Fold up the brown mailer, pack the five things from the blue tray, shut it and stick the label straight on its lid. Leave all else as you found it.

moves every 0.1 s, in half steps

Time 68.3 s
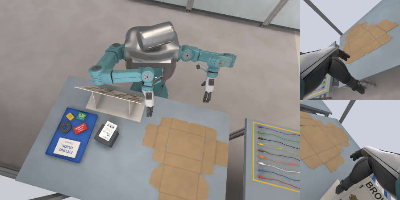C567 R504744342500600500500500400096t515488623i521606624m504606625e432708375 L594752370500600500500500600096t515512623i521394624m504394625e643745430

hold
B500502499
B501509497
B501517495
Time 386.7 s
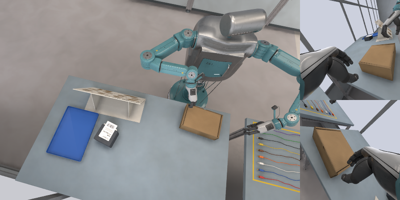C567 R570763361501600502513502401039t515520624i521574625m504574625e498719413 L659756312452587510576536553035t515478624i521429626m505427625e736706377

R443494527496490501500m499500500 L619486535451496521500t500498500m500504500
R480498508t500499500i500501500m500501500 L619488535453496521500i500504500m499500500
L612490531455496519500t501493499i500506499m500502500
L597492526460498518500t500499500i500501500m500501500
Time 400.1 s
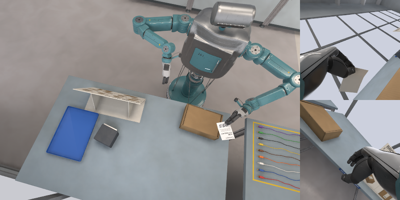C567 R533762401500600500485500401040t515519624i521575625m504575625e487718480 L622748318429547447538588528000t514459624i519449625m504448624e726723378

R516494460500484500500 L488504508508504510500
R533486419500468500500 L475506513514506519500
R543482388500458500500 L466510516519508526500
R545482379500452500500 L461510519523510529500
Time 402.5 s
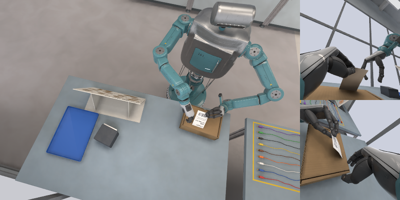C567 R565765335500600500543500410040t515519624i521575625m504575625e521721420 L598762336402511481495576565000t514459624i519449625m504448624e706745366

R504502499 L505520517498506487500
R528504493 L505520515497508483500
R554506486500502500500 L505522515496508481500i499511495m500505497
R567508483 L503522513495510476500
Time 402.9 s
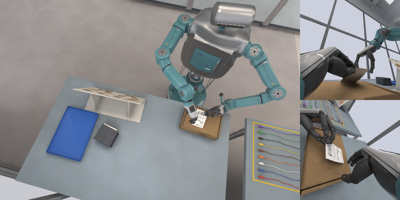C567 R570766333500600500543500410040t515519624i521575625m504575625e524721418 L599766339403520485506577564000t515459624i522450625m504447625e708743367

R564508485 L502522509493512474500
R538504492 L501520506493512474500
R515502497 L499518504494510478500
L500512502497508487500
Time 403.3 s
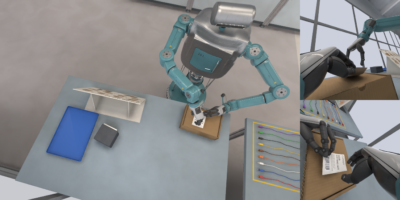C567 R579767331500600500543500410040t515519624i521575625m504575625e531721414 L600771341407537491525577559000t515459624i523450625m504447625e711740368

R500500500 L500504500
hold
hold
hold
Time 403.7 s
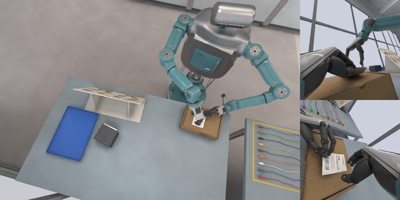C567 R579767331500600500543500410040t515519624i521575625m504575625e531721414 L600772341408539492527577558000t515459624i523450625m504447625e711739368

hold
L498500500
L496500499
hold
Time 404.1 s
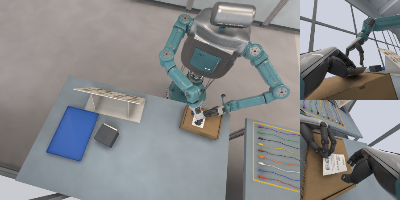C567 R579767331500600500543500410040t515519624i521575625m504575625e531721414 L599772341408539492527577558000t515459624i523450625m504447625e711739367

hold
Lt502485493
R504502499 Lt502481492i497513495m501507497
R527512489 Lt503476488i497517492m501509495
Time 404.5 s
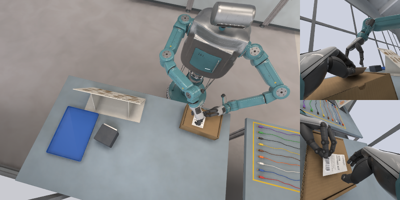C567 R580767331500600500543500410040t515519624i521575625m504575625e531721414 L599772341408539492527577558000t515459623i521449626m504447625e711739367

R549526479 Li497518491
R553534480 Lt504475488i498520490m501510495
R540538486
R518540493
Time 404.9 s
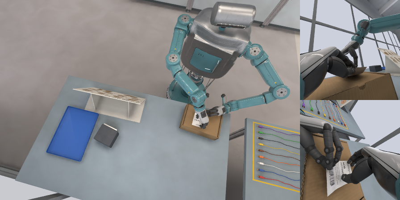C567 R589775327500600500543500410040t515519624i521575625m504575625e541725411 L599772341408539492527577558000t515458623i522450625m505447625e711739367

R505542497e508512502 Lt502481492i498514494m500508496
R500528500e502508500 Lt501493498i499505498m499502499
Rm500501501 Lt500500499i499499500m500499500
R498524502t500504500i500499500 Lt501500499i497498500m500498499
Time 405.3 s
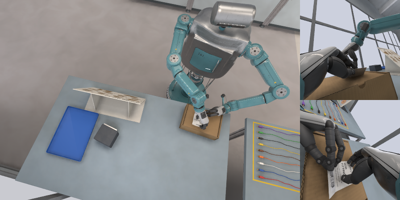C567 R590777327500600499543499410041t515517624i521574625m504573624e542726411 L599772341408539492528577558000t512462624i523450625m505447625e711740367

Rt501508499i500496500m500500501 Lt503500499i500497500m500497500
Rt501509499 Lt503500499i499496500m500497500
Rm500500501 Lt504503500i499492501m500494501
Ri500496500m500500501 L500496500500500500500t505506500i499490500m500494500
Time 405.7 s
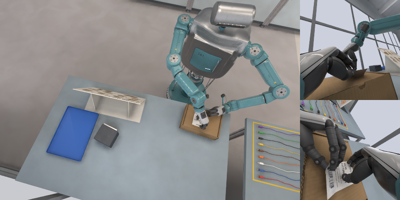C567 R590777327501600499543499410035t515522624i521573625m504572624e542726411 L599772341408539492528577558009t512467624i522444626m505442625e711740367

Rt500503500i500498500 Lt505506500m499495500
Rt500501500m500501501 Lt506504500m499497500
Ri500499500
Rt500499500m500502501 Lt506500500
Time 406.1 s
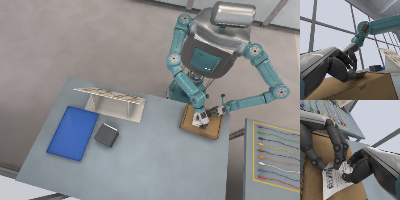C567 R590777327501600499543498410035t515522624i521573625m504572624e542726411 L599772341408539492528577558019t513472624i521438625m504438625e711739367

Ri499500500
hold
Rt500499501 Lt506499500
Ri500501501 Lt506498501
